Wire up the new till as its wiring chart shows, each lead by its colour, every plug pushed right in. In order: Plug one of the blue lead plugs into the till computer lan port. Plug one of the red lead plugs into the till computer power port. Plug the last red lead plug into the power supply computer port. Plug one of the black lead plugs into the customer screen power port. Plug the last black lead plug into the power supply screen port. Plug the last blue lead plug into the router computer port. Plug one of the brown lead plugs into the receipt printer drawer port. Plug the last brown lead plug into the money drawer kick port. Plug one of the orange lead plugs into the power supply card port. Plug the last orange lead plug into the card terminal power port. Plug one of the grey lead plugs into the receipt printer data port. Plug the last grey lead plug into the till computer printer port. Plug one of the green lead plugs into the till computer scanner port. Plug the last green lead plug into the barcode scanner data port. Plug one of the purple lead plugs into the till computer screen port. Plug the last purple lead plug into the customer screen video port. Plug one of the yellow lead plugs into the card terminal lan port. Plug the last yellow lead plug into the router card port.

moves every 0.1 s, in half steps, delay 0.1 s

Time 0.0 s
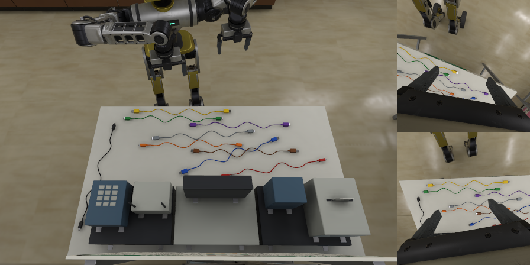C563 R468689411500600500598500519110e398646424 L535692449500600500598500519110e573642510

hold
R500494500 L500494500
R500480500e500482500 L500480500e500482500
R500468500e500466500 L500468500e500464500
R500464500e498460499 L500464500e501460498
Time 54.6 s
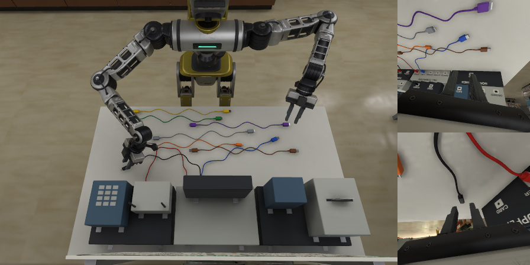C563 R415754337451581470550498413028e397697409 L597722376479581445594500465028e634677474

R501532503
R498528499
R498524499
R500514500
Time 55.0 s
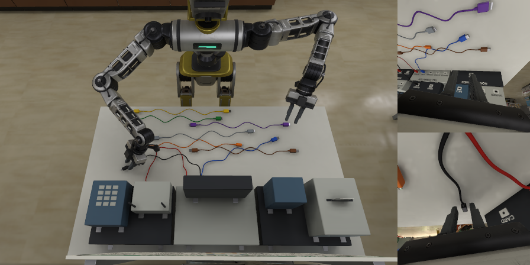C563 R416760338450582472550500413028e398699408 L597722376479581445594500465028e634677474

R500504500
R500500500
R500500500500500500472
hold
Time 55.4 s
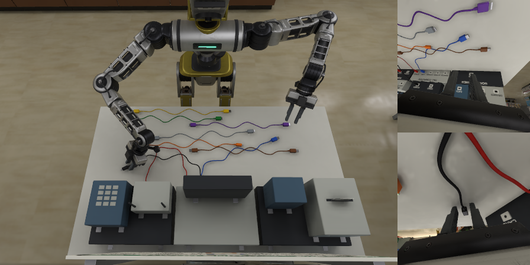C563 R416762338450582472550500413028e399700408 L597722376479581445594500465028e634677474

hold
hold
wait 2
R503476499500496500500
R510452498500488500500
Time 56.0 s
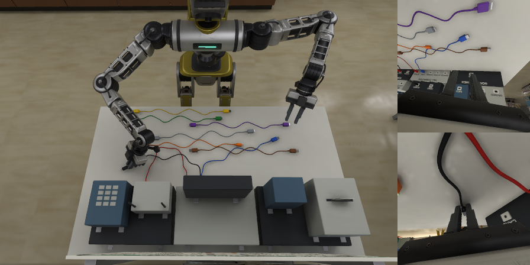C563 R416762338450582472550500413012e399700408 L597722376479581445594500465028e634677474

R528436494500470500500
R548432491500452500500
R574444489500440500500e490472502
R592464488500438500500e502482492
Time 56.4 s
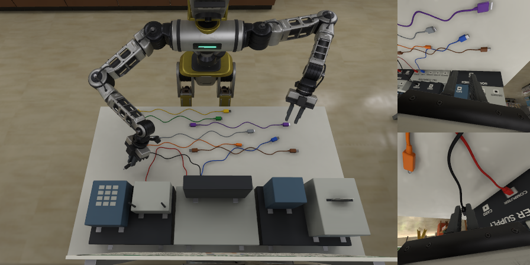C563 R423748337460582459571500430012e395695410 L597722376479581445594500465028e634677474

R607486486500436500500e514494482
R613500487500436500500
R611514487500436500500
R606526479500438500500
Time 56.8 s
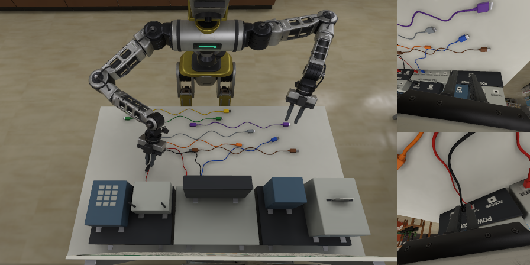C563 R444745335480582446594501465012e397693407 L598722376479581445594500465028e634677474

R573542457500456500500
R538550436501474498500
R512544439e533512477
R498530453498498499500e522506484
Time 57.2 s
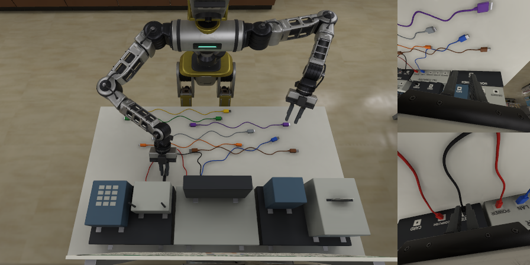C563 R460755324500582443600500500012e405697401 L597722376479581445594500465028e634677474

R494514477
hold
R497500494
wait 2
R495498488
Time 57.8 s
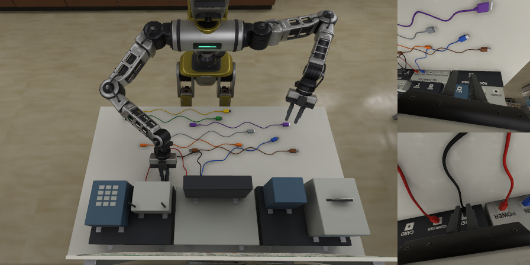C563 R460758321500582443600500501012e408698399 L597722376479581444594500465028e634677474

R492498485
R491496482
R490494476
R489494474
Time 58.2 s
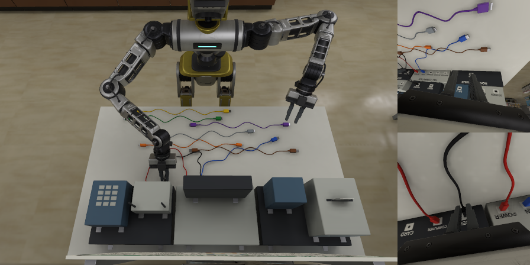C563 R460758320500583444600500501012e408698399 L597722377479580444594500465028e634677474

R492494473494502499500
R492496473
R492498473
R492498468
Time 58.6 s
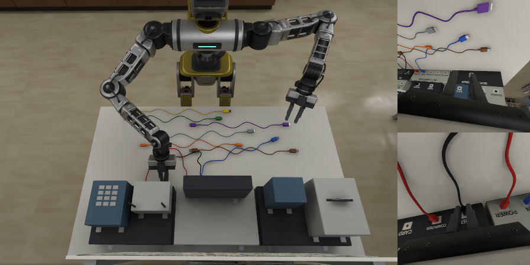C563 R460757319501583444600500502012e408698399 L597722377479580444594500465028e634677474

R491496466493504501500
R489496465
R490498468
R489496465
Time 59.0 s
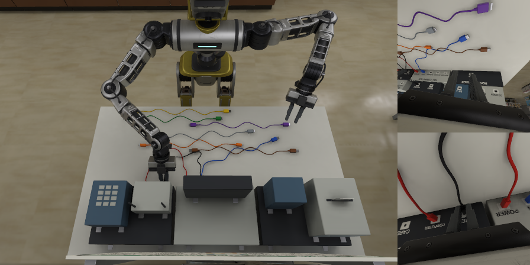C563 R460757317501583444600500501012e409698398 L598722377479580444594500465028e634677474

R499504497500500500500
hold
hold
hold
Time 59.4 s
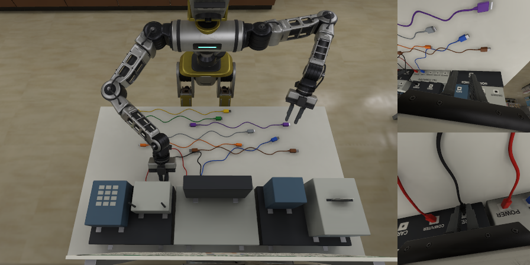C563 R460758316501583444600500502012e410699398 L597722376479581445594500465028e634677474

hold
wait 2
R499498502
R497498505502500501500
R495498504503502499500
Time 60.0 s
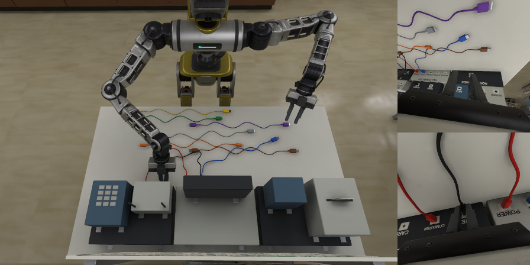C563 R460758317501583444600500501012e410699398 L597722376479581445594500465028e634677474

R496498500503502499500
R496498495502502501500
R499498493
R500500491
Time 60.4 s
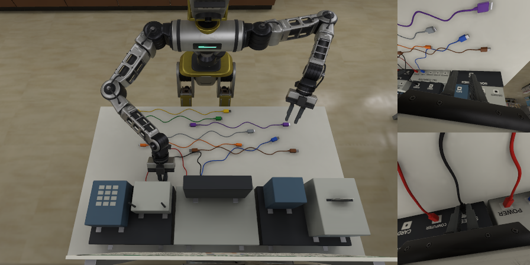C563 R459757317500584445600500500012e410698398 L597722376479581445594500465028e634677474

R499500488
R500500487498500499500
R499500484
R500500482
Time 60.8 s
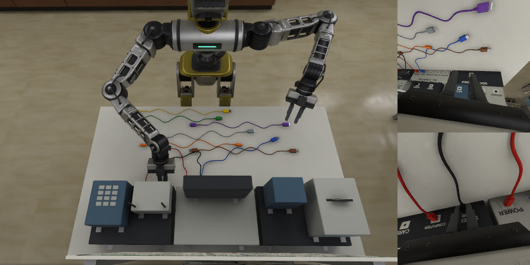C563 R459757315500584446600500500012e411698397 L597722376479581444594500465028e634677474

R500500479
R500500479496500500500
hold
hold
R499500493
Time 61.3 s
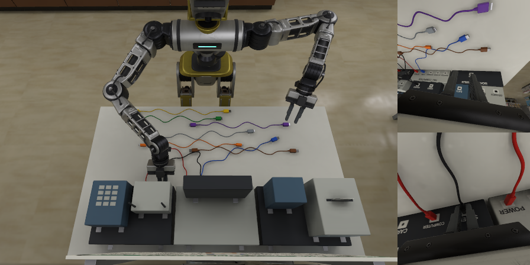C563 R459757314500584446600500500012e412698396 L597722377479581444594500465028e634677474

R498500499496500500516
hold
R500498500
R502500501
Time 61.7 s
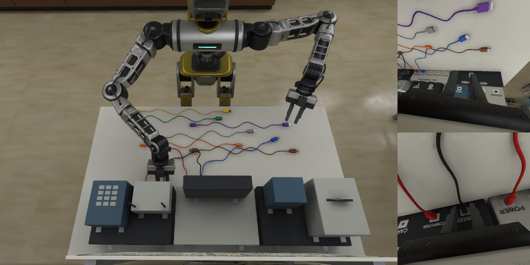C563 R459757314500583445600500500028e411698397 L598722376479581445594500465028e634677474

R501498503
R501482516
R499462536
R498444560e459470521
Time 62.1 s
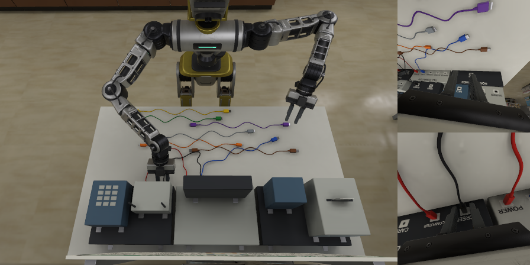C563 R459757315500583445600500500028e410698398 L598722376479581445594500465028e634677474

R498432580
R500426595
R499424599
R499426604
